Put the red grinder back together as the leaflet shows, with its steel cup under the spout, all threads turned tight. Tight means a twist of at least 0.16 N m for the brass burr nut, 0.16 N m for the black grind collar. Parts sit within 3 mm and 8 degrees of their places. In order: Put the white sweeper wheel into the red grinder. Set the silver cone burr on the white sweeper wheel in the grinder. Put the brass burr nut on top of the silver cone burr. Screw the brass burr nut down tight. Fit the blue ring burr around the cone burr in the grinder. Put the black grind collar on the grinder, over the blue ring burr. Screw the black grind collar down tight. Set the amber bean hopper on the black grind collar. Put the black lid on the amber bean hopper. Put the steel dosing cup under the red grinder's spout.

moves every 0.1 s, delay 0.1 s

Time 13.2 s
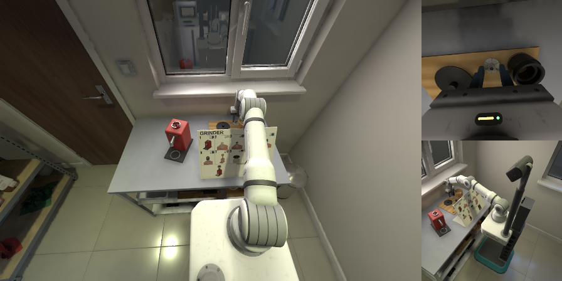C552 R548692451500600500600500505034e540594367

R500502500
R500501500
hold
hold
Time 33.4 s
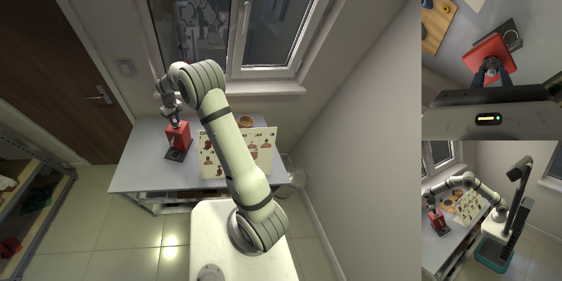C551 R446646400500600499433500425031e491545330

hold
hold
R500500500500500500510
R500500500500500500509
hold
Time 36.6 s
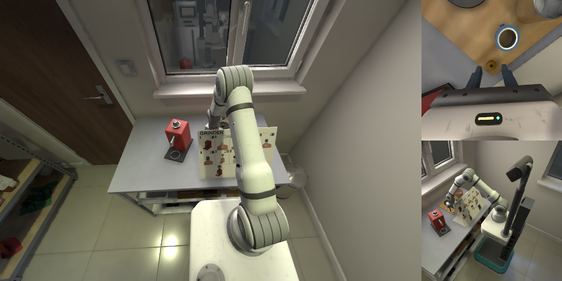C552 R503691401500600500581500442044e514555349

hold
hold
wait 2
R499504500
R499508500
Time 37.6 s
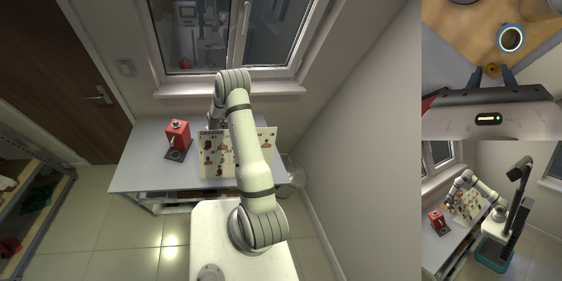C552 R502695402500600500581500441044e513558351

hold
R500501500
hold
hold
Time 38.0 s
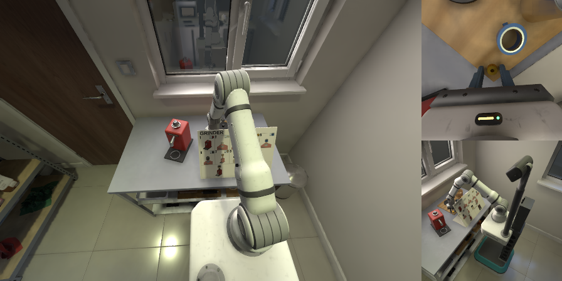C552 R502696402500600500581500441031e513559351

hold
hold
R500500499500500500492
hold
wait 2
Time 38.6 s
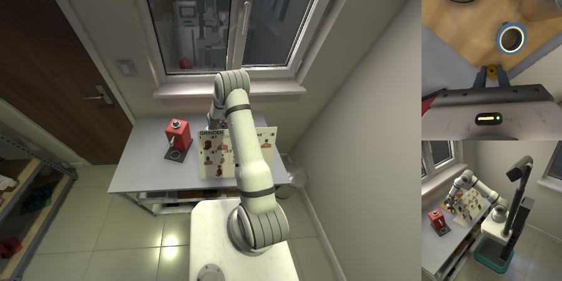C551 R502696401500600500581500441024e513559351

R500488500
R498475502500497500500
R493464506501486500500
R488460510500474500500
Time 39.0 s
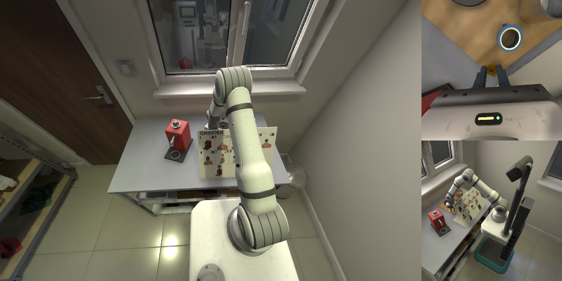C551 R502689402500600500584500445024e513556349

R485465512500464500500
R485473512500459500500
R485478512500456500500
R484479512500455500500
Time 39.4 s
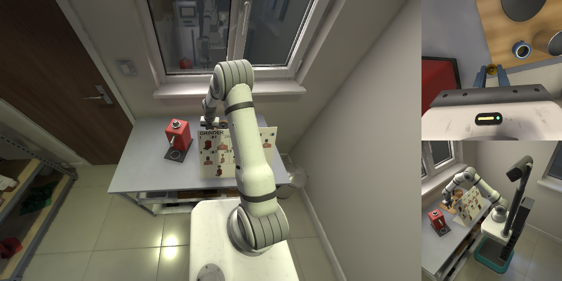C552 R495675407500600500600500497024e512549344

R483480511500455500500
R483481511500456500500
R483481511500456500500
R482481511500455500500
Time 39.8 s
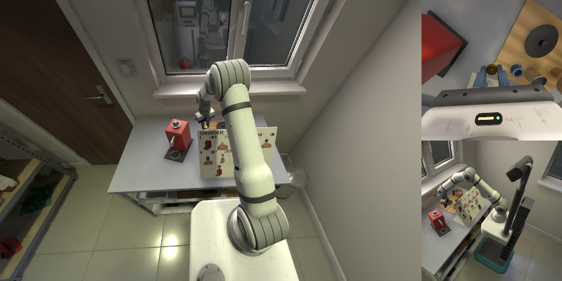C552 R488667412500600501580500560024e509548343

R481480510500455500500
R481480508500455500500
R481480506500455501500
R481480504500456501500
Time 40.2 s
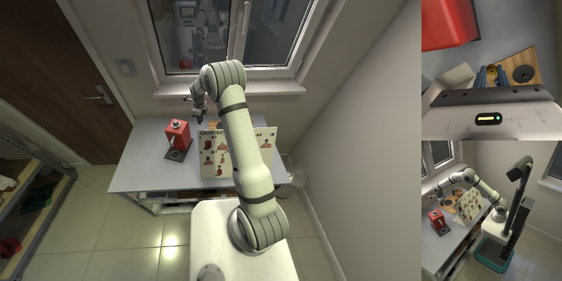C552 R480658416500600500525500597024e506549342

R481480501500456500500
R481480497500455500500
R481479493500455500500
R482479491500456500500
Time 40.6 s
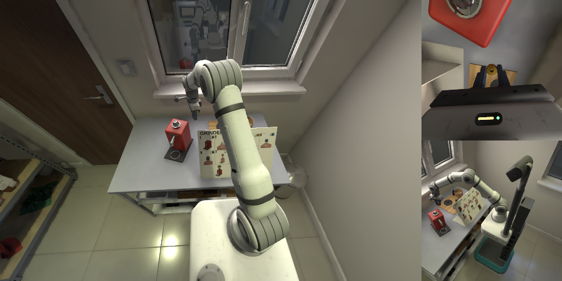C552 R472650416500600500459500591024e503548340

R483481488500456500500
R484482487500455500500
R484482485500455500500
R484482484499456501500
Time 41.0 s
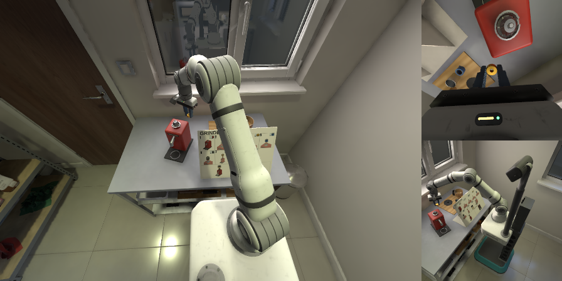C552 R464641411500600500411500546024e501544335

R482482483499456501500
R480483482500457500500
R473482483500466500500
R468484485500477500500
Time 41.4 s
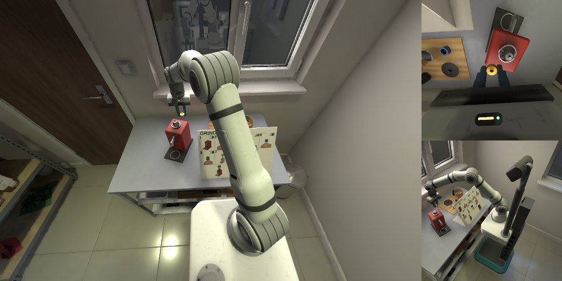C552 R455634404500600500401500484024e498539329

R474495490500488500500
R484507496
R494514499
R498515500
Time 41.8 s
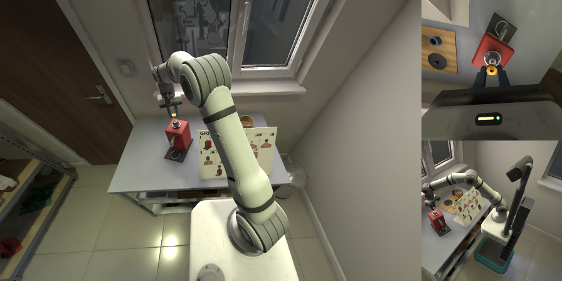C551 R446633401500600500405500468024e494540327

R499509500
R500504500
hold
R501501500
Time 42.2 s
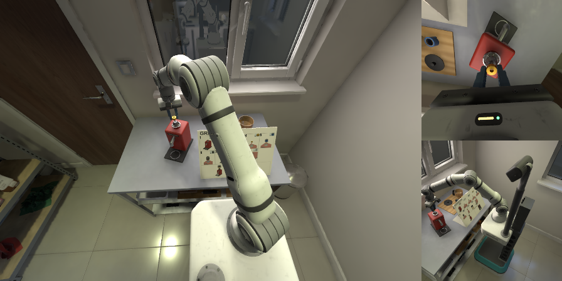C552 R446637401500600500405500469024e493542328

hold
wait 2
R500500499
R500501499
R499503499
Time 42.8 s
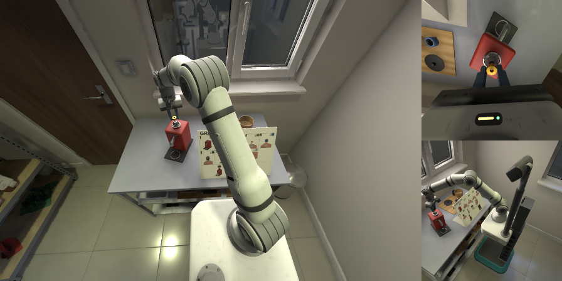C552 R446637400500600500405500469024e493542328

R500504499
R500505499
R500505500
R500506500
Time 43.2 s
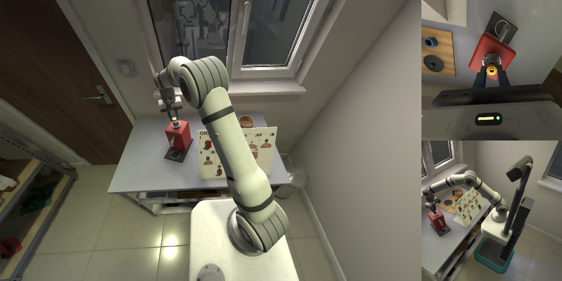C551 R446639400500600500405500469024e492542328

R500505500
R500503500
R500501500
hold
hold
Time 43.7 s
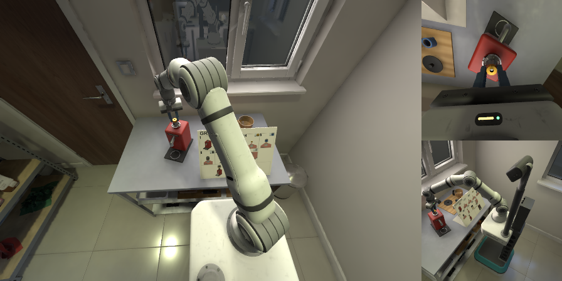C551 R446641400500600500405500469024e492543329

R500501500500523500500
R500501500500546500500
R500501500500554500500
R500501500500555500500
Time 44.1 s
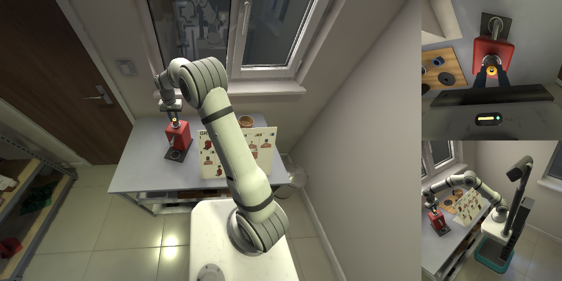C551 R446641400500600500401500511024e492543329

R500501500500556500500
R500501500500556500500
R500501500500556499500
R500501501500556499500
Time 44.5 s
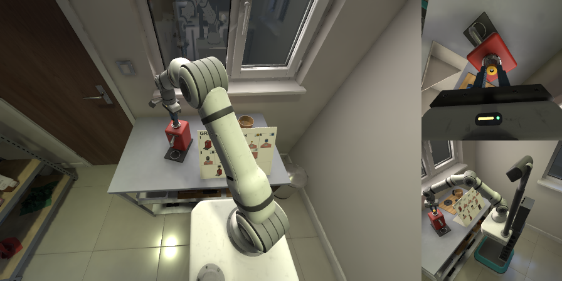C551 R446641400499600500441500581024e492542329

R500501501500555500500
R500501501500555500500
R500501501500556500500
R500501501500556500500
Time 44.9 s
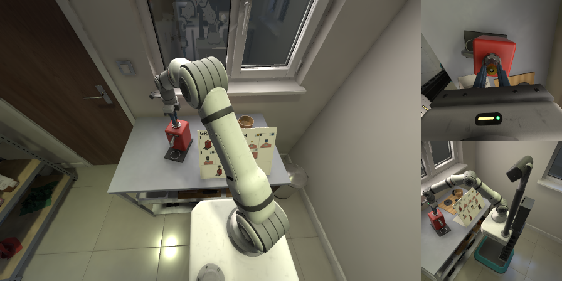C551 R446641400500600500520500598024e492543329

R500501501500555500500
R500501501500555500500
R500501501500555500500
R500501501500556499500
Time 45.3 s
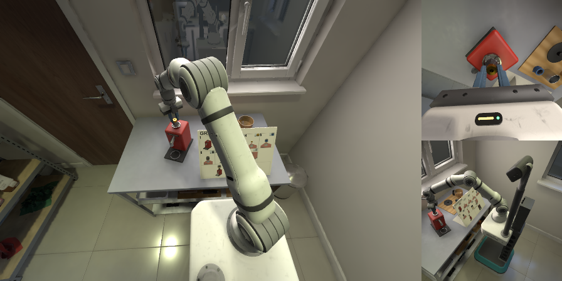C551 R446641400500600500586500552024e492543329

R500501501500556499500
R500501501500555500500
R500501501501555500500
R500501501501555499500
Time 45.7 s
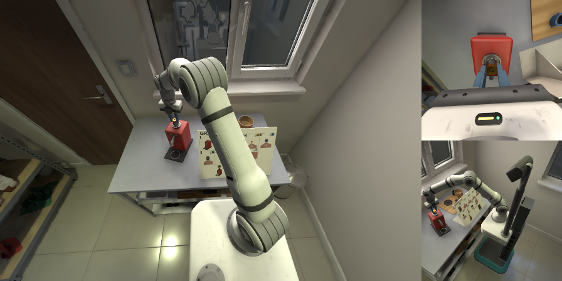C551 R446641400500600500596500472024e492543329

R500501501500555499500
R500501501500555500500
R500501500500556500500
R500501500500556500500
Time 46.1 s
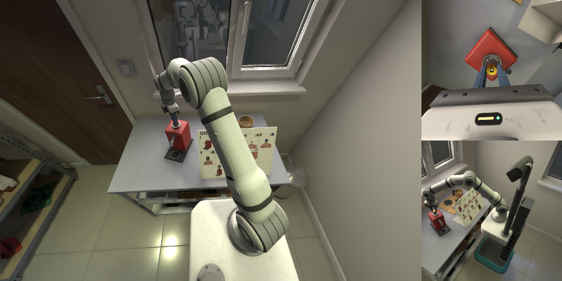C551 R446641400500600500544500410024e492543329

R500501500500555500500
R500501500500555500500
R500501500500555500500
R500501500500551499500
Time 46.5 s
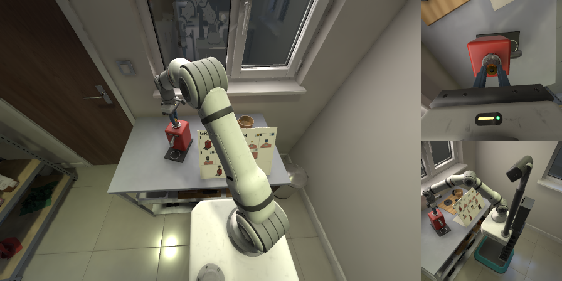C551 R446641400500600500464500407024e492543329

R500501500500532499500
R500501500500512500500
hold
hold
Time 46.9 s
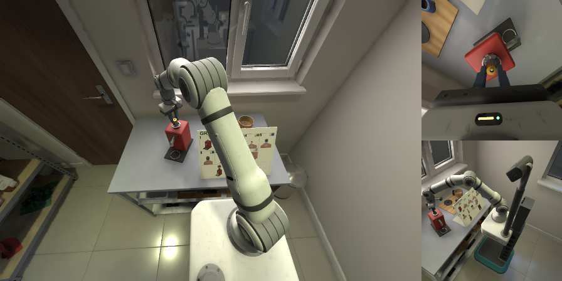C551 R446641400500600500431500428024e492543329

R500501500500499500510
R500501500500495500508
R500501500500477500500
R500501500500458500500
R500499500500449500500
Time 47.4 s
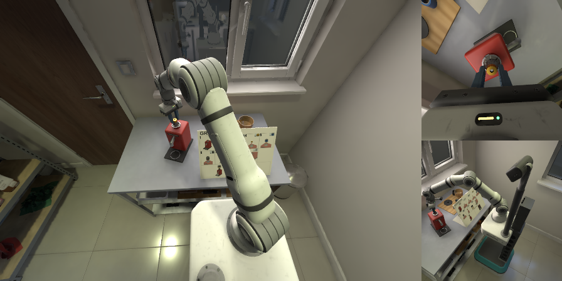C551 R446641400500600499442500419032e492543329

R500499500500448500500
R500499500500448501500
R500500500500448501500
R501500500500448500500
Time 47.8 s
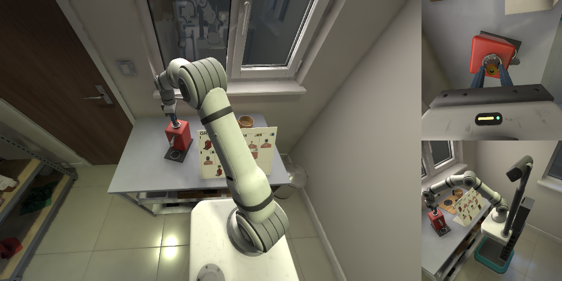C552 R446641400500600500515500401032e492543329

R500500500500448500500
R500500500500448500500
R500500500500448500500
R500499499500448500500
